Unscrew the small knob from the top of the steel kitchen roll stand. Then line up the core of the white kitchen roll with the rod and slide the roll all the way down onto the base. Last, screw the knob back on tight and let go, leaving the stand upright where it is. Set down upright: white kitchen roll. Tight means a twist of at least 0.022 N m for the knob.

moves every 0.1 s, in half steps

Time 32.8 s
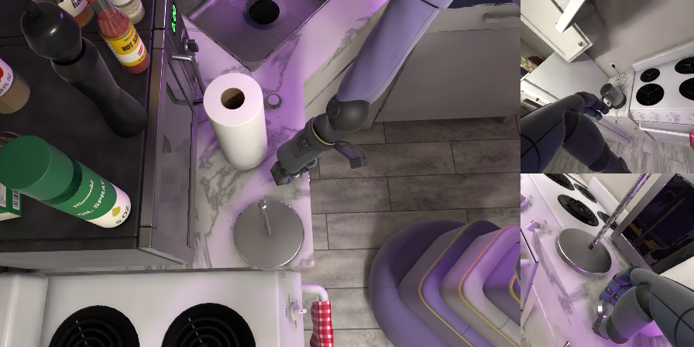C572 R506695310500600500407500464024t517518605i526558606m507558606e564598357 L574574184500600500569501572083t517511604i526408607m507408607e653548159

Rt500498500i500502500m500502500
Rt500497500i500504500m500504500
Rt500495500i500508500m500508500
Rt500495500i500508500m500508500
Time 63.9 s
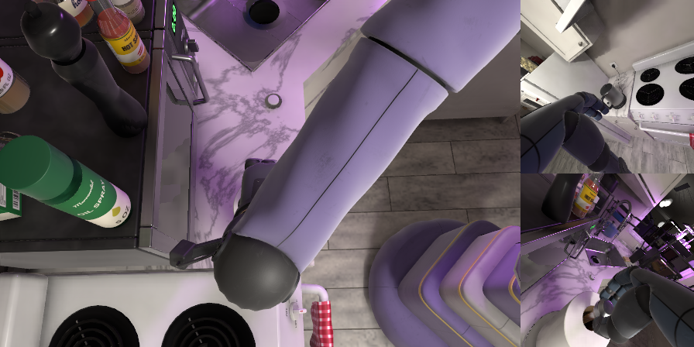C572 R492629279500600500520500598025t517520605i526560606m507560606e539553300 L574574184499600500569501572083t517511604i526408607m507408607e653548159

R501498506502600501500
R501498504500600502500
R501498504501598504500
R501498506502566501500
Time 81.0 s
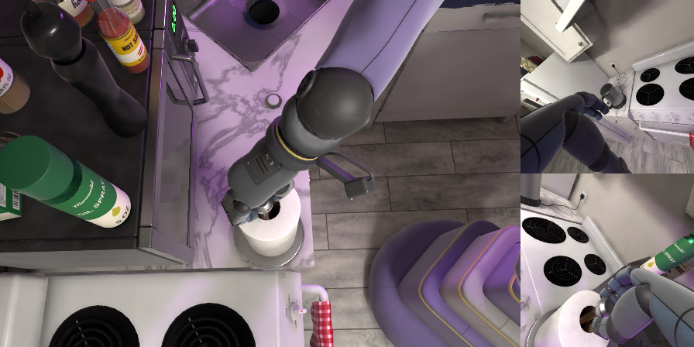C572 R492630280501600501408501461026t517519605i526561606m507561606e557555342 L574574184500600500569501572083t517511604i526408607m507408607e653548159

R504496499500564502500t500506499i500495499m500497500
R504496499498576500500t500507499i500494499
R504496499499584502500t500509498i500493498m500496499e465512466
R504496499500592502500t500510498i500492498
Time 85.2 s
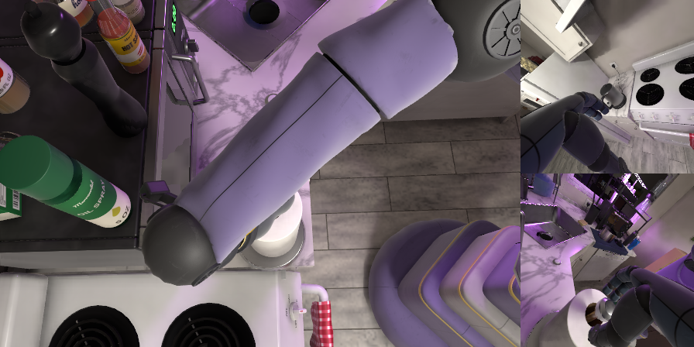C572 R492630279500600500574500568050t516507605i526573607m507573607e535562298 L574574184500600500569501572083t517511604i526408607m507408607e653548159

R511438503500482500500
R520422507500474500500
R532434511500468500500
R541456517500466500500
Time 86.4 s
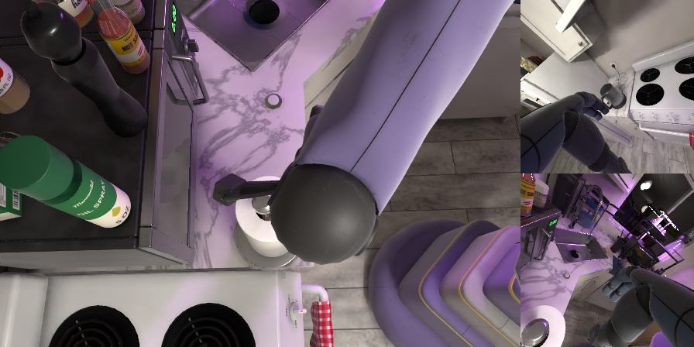C572 R510611287500600500531500595050t516508605i526573607m507573607e549544317 L574574184500600500569501572083t517511604i526408607m507408607e653548159

hold
hold
hold
hold
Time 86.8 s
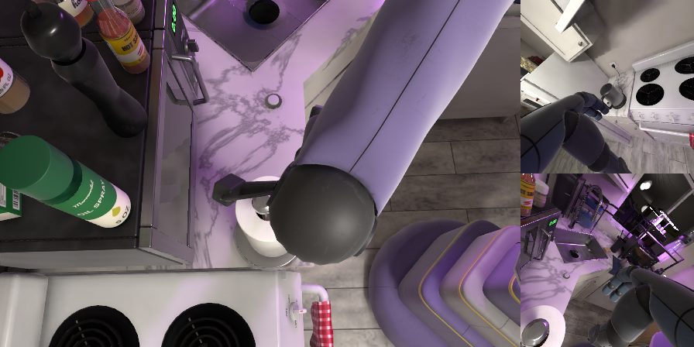C572 R510611287500600500531500595050t516508605i526573607m507573607e549544317 L574574184500600500569501572083t517511604i526408607m507408607e653548159

hold
hold
hold
hold
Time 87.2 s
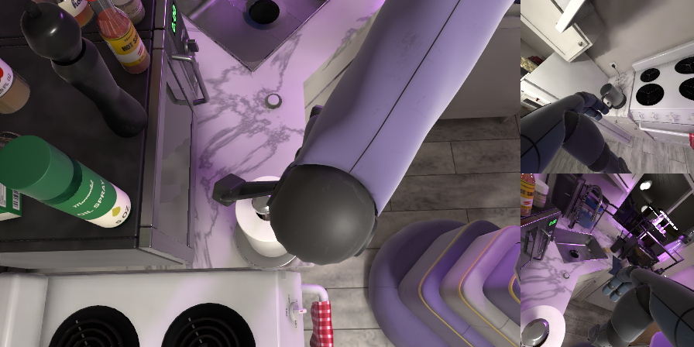C572 R510611287500600500531500595050t516508605i526573607m507573607e549544317 L574574184500600500569501572083t517511604i526408607m507408607e653548159

done
